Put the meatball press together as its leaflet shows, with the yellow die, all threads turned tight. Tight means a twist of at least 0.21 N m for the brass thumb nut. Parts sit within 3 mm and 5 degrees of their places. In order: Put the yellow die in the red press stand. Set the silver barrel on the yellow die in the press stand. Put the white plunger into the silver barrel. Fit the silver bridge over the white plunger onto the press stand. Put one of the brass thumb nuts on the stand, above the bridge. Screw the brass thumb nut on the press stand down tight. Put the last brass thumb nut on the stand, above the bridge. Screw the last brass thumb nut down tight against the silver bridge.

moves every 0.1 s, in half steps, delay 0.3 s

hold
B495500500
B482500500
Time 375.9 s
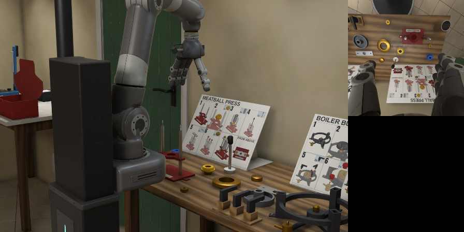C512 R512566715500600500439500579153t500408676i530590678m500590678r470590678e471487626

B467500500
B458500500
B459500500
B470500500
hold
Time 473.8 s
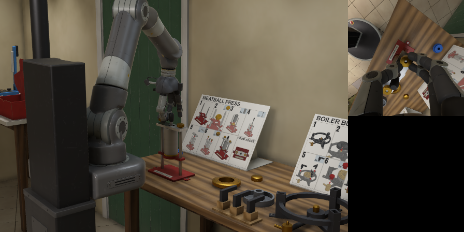C512 R487603726494600506544497590013t500481675i530513677m500516677r470594677e458495636

R495500497502550501500t500525488i500477488m500481492
R495498497500538500500
R498498499500520500500
R500498500500506500500
Rt500520491i500480490m500485494r500498500
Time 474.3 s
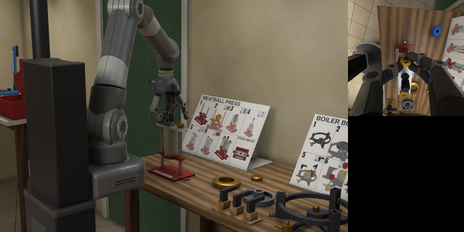C512 R485603724498600509582497558012t500481674i530513677m500516676r470594677e454494634

Rt500517493i500482491m500487495
R500500500t500512495i500487494m500491497r500499500
Rt500504498i500495498m500497499r500502500
Rt500499500i500501500m500501500
Rt500498500i500502500m500502500
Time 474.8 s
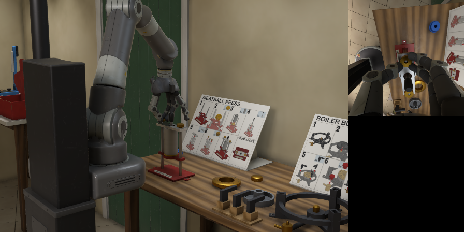C512 R485603724498600509585497553012t500481675i530513677m500516676r470592677e454494634

Rt500498500i500503500m500503500
R499500502t500497500i500503500m500504500
Rt500486501i500517500m500514501r500514492
Rt500482501i500519500m500517501r500517491
Rt500485501i500514500m500512501r500518489
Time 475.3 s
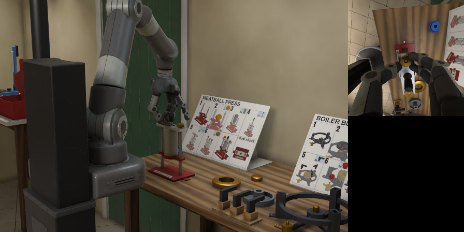C512 R485603724498600509585497553019t500478675i530517678m500520677r470595677e454494634

Rt500494500m500505500r500515490
R500500503497500500500t500501500r500512490
R499498526490500497500t500502500
R501498550483500496500r500509492
R505502555487500498500r500505496
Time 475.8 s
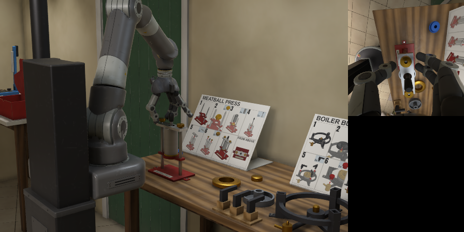C512 R485603725498600508585497553048t500463676i530533678m500534678r470616665e454494635

R510502544r500505496
R525498530r500505496
R535500520t500504499r500502498
R544500507t500505499
R547500489t500506499
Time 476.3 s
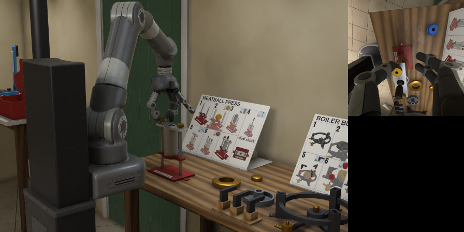C512 R487603736499600499585501553050t500461676i530533678m500534678r470623658e457502648

R542500471
R530500458
R508500457
R492500460t500497501
R477500467t500496501
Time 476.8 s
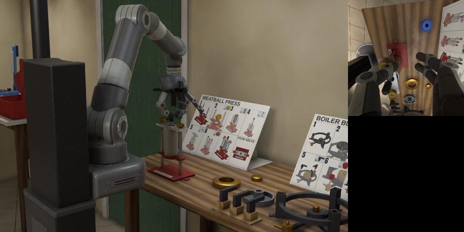C512 R497603734499600500585501553042t500469675i530533678m500534678r470624657e460502647

R466500476t500494501
R459500493
R457500509t500493501
R462500527t500494501
R473500538t500497501
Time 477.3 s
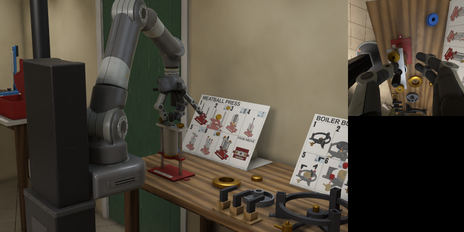C512 R491603726500600500585500553044t500467675i530533678m500534678r470624657e457498641

R492500539t500500501
R508500537t500502500
R522500531t500503500
R534500522t500505499
R543500506t500506499
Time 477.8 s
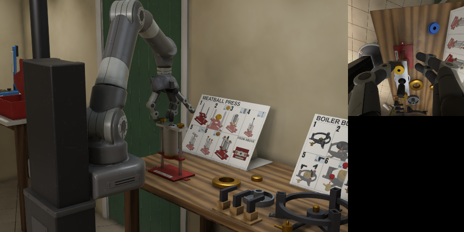C512 R486603735500600500585501553052t500459677i530533678m500534678r470624657e456501647

R546500491t500507499
R542500471t500506499
R536500452t500503499
R512500452
R491502461t500498500
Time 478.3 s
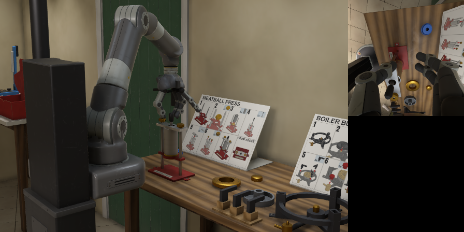C512 R495603736500600500585500552044t500467676i530533678m500534678r470624657e460503649

R478500469t500497500
R466500476t500495501
R457500492t500494501
R457500509t500494501
R463500525t500495501
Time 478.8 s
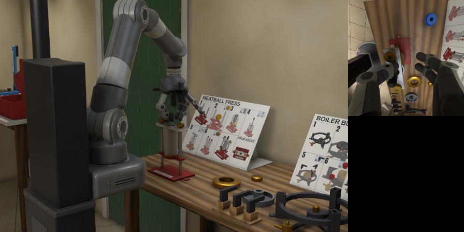C512 R493603726500600500585500553042t500469675i530533678m500534678r470624657e458498641

R475500536t500498501
R493500541
R508500540t500501500
R522500531t500503500
R535500520
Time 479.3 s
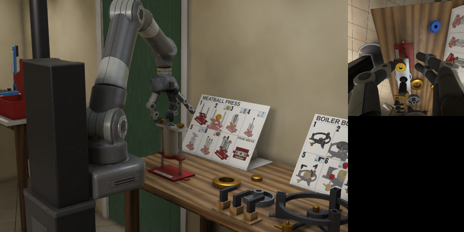C512 R485603733500600500585500553050t500460676i530533678m500534678r470624657e456500645

R543500506t500505499
R546500491t500506499
R542500471t500506499
R538500453t500504499
R512500452
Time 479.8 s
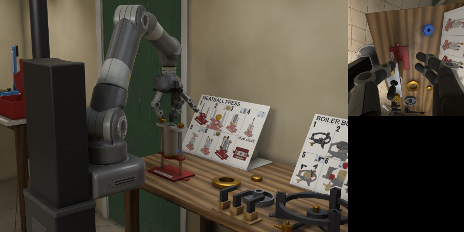C512 R492603739499600500585501553047t500463676i530533678m500534678r470624657e459504650

R489502460t500498500
R475500470t500497500
R467500477t500495501
R459500493t500493502
R457500509t500493502
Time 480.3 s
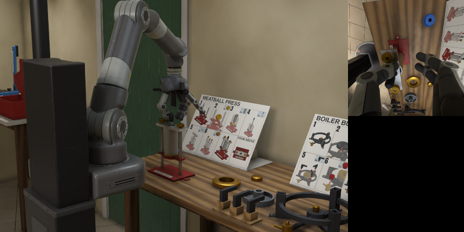C512 R495603728500600500585500553041t500469674i530533678m500534678r470624657e459499642

R462500527t500494501
R475500536
R494500540
R508500537t500501500
R521500532t500503500
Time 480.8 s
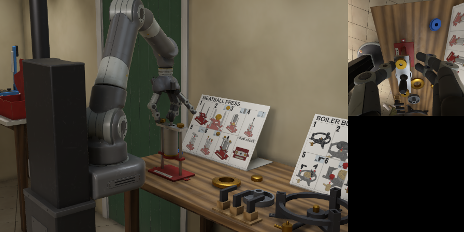C512 R485603730500600500584500554050t500461676i530533678m500534678r470624657e456499643

R535500523t500505500
R543500506
R547500489t500506499
R542502471t500505499
R535502454t500503499
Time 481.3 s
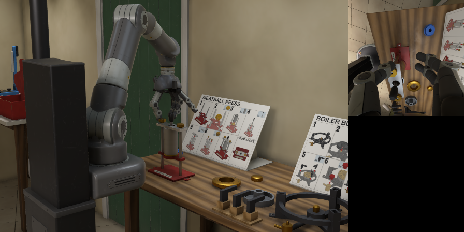C512 R490603738499600500585501553050t500461677i530533678m500534678r470624657e459504649

R511500454t500499500
R491500461
R476500468t500497500
R466500476t500495501
R459500493
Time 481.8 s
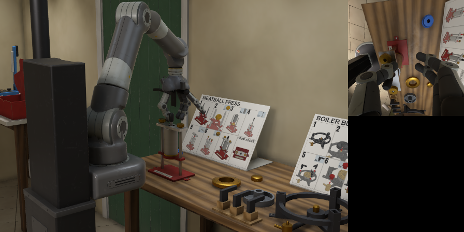C512 R496603729500600500585500553042t500469675i530533678m500534678r470624657e460500644

R458500507t500494502
R471500509t500495501
Rt500497501
Rt500499500
R502500501
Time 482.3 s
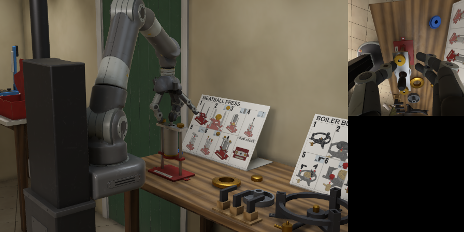C512 R487603727500600500584500554048t500462676i530533678m500534678r470624657e456497641

R499500504t500501500
R491500516t500502500
R486500530
R493500537t500503499
R508502537t500504499
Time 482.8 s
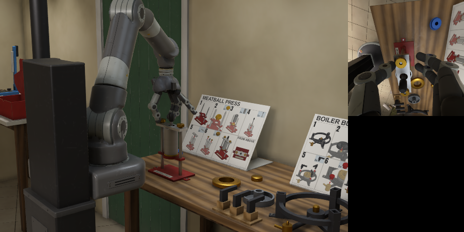C512 R486603728499600500585500553050t500461677i530533678m500534678r470624657e456498642

R524500532t500505499
R535500520t500505499
R543500506
R547500489t500506499
R542502471
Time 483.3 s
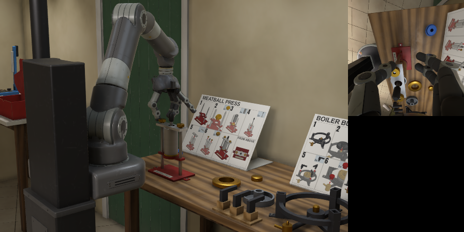C512 R488603738499600500585501553049t500462676i530533678m500534678r470624657e458503649

R530500458
R508500457t500499500
R492500463t500497500
R479500468t500496501
R467500477t500494501
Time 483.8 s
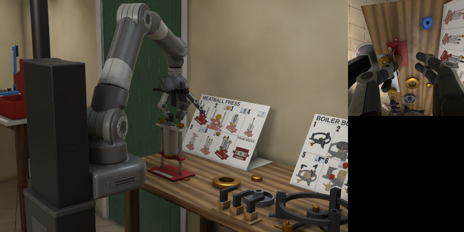C512 R496603731499600500585500553042t500469675i530533678m500534678r470624657e460501645

R459500493t500493502
R457500509t500493501
R463500525t500494501
R473502538t500497501
R491502540
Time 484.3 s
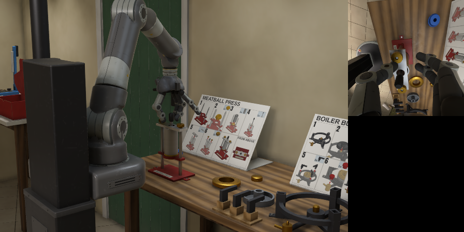C512 R489603726500600500585500553047t500464676i530533678m500534678r470624657e457497641

R507500539t500501500
R523500533t500503499
R534500524t500505499
R543500508t500506499
R546500491t500506499
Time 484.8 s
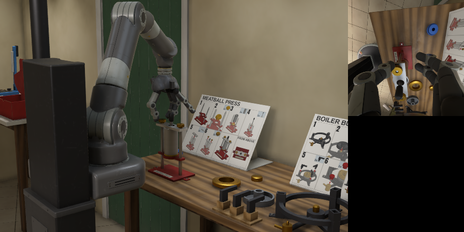C512 R487603736499600500585501553051t500459677i530533678m500534678r470624657e458502648

R542502471t500505499
R537500455t500504499
R528500439
R518500430
R490498441t500495502
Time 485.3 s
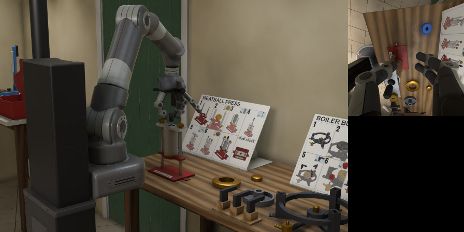C512 R493603737499600501586501551043t500468675i530533678m500534678r470624657e460503648

R462500473t500496501
R446504489500498497500t500497501
R448500490500498497500
R461498497501490498500t500497500
R487500501500480500500t500504500i500496500m500497500
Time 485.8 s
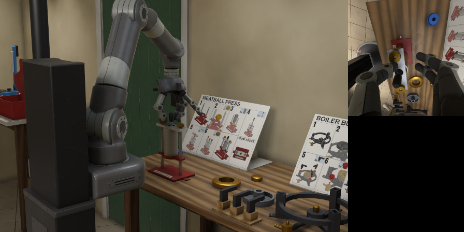C512 R490603725500600501585499552044t500467675i530533678m500534678r470624657e457497639

R504502501499464502500m500496500
R508500503500450500500i500496500
R505500506500438500500t500503500i500496500m500496500
R505500506500430500500i500498500m500499500
R505500506500436500500t500512497i500491498m500492498r500496504
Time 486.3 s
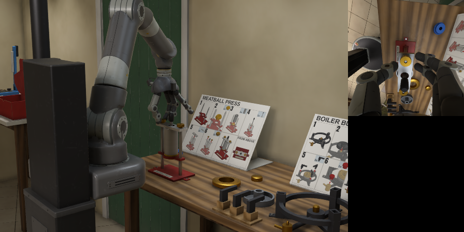C512 R486603725501600501568499573039t500469676i530530678m500531678r470624657e456496638

R501498506500450500500t500503500i500498500m500499500r500500499
R500500503500472500500t500511497i500491498m500491498r500496503
Rt500495501i500503501m500501501r500502498
hold
Rt500492502
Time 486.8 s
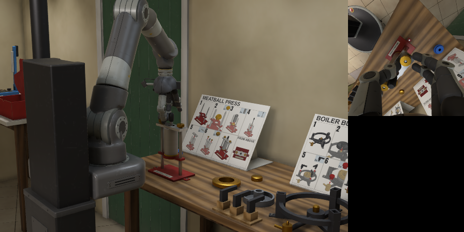C512 R486603727500600501524499597027t500476675i530524677m500525677r470622659e460497638

Rt500501501i500497501m500498501
R500500500m500496501
hold
R499502502t500505500i500495500m500495500
Rt500505500i500494500m500494500
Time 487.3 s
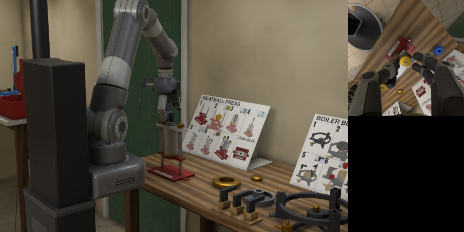C512 R487603727500600501524499597028t500473676i530524678m500524678r470624657e460497638

Rt500499500m500494500
Rt500499500i500494500m500494500
Ri500494500m500494500
R498500499500502500500i500494500m500499500
R500500497500512500500i500494500
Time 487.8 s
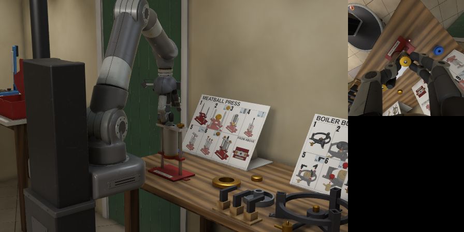C512 R487604727500600501524499597019t500475676i530516678m500517679r470624657e460497639

R498502496500526500500t500501500i500499500m500497499
R497502493500550500500t500512496i500491496m500487495r500497503
R496500492500570500500t500524490i500484491m500479491r500493506
R494500491500584500500t500531485i500478488m500473487
R494498491500588500500t500529486i500481490m500472487r500492506e474496501
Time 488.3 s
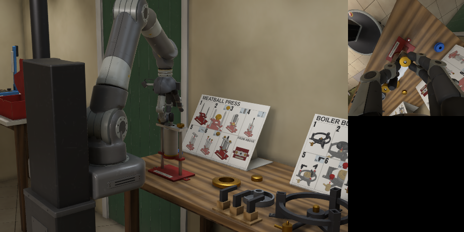C512 R486604726500600501544499590017t500475676i530511678m500516679r470624657e458497638

R494498491500578500500m500470486r500492506
R497498493500562500500i500486493r500492506
R502500494499536502500m500467485r500492505
R505498493499514502500i500489494r500492505
Rm500469486r500492505
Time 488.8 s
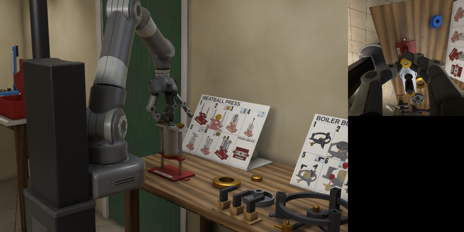C512 R484604725502600501592498540018t500478675i530504676m500519679r470612667e453496639

Rm500466484r500492505
R505498493502504501500
R503498492502522501500
R500498493499540502500
R500498493499548502500i500491495m500467485r500499500
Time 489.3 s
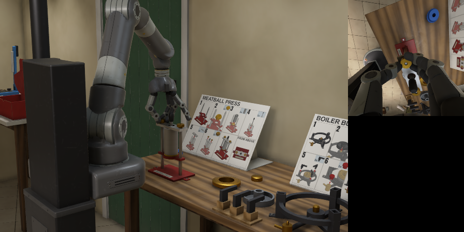C512 R484604725502600501594498533017t500478675i530503675m500519679r470601674e452496639

R500498493500548503500
R500498493500532503500i500493496m500465483r500499500
Ri500495497r500497501
hold
Ri500497498r500497501
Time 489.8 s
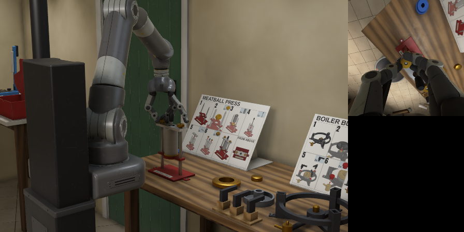C512 R483604725502600500600498498017t500479674i530500674m500519679r470599675e451496639

Rt500521491i500498499m500472488
Rt500507498i500499500m500490497r500501500
Rt500499500i500501500m500501500
Rt500498500i500502500m500502500
Rt500497500i500504500m500502500
R503500492500502500500t500496500i500505500m500503500
Rt500490500i500522502m500509498r500513492
Rt500488500i500528503r500520488
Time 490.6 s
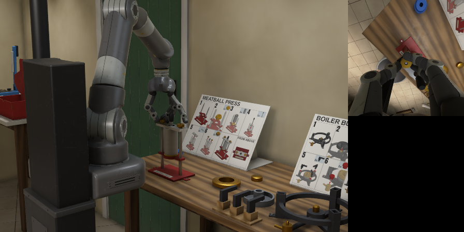C512 R483604725501600500600499497023t500476675i530501674m500522680r470597676e451496639

Rt500493501i500534505m500504499r500522486
R502502497t500500501i500526504r500515489
Rt500504501i500505502r500509493
Ri500495500m500499500
Rt500503500i500491500m500499500r500505496
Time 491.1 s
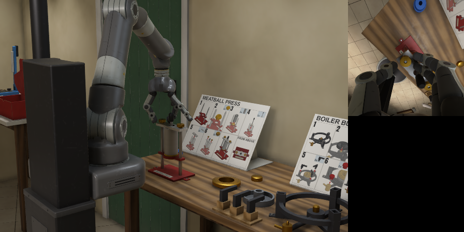C512 R484604724501600500600499496040t500466676i530534678m500529678r470620662e451496639

Rr500505496
R500498500r500503497
R500488500
R501474498r500502498
R500450497
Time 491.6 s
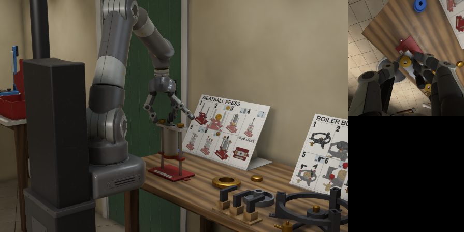C512 R483604724501600500600499496035t500470676i530528678m500528678r470624658e451496639

R499430494t500496500i500504500m500504500
R496412488t500488500i500512500m500512500
R492404480t500480500i500520500m500520500
R491402474t500476500i500524500m500524500
R492410473
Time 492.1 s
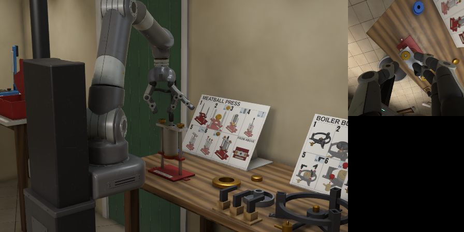C512 R483588723501600500600499496042t500467676i530531678m500531678r470623659e449493633

R494430481
R495452489
R498478496
hold
R501500498
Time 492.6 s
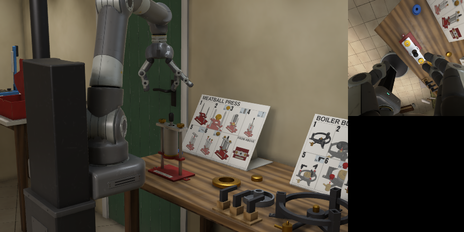C512 R481567717502600501600498496088t500444676i530555678m500555678r470623659e448489624

Rt500499500
hold
hold
hold
hold
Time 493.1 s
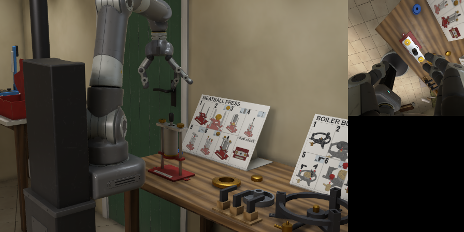C512 R481566717501600500600499496089t500443676i530555678m500555678r470623659e448489624

hold
hold
hold
hold
hold
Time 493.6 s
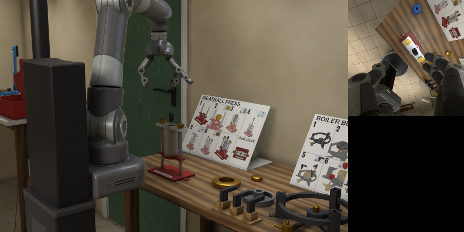C512 R481566717501600500600499496089t500443676i530555678m500555678r470623659e448489624

done
